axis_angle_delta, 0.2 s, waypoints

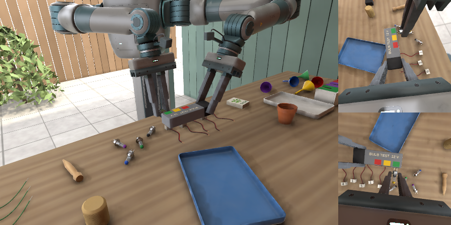R 608 279 124, 12 15 -98, 70 -72 -2, 23. L 557 405 121, 36 -35 -87, -70 -72 0, 48. Camera 1232 487 416, -87 -26 -41, -26 96 -6

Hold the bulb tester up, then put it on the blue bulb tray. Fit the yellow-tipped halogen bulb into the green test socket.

right position: 0.3 0.4 0.1; rotation: 0.65 -0.76 -0.07 0.2; gripper: 0.0
left position: -0.3 -0.2 0.1; rotation: -0.25 0.13 -0.96 2.1; gripper: 3.7
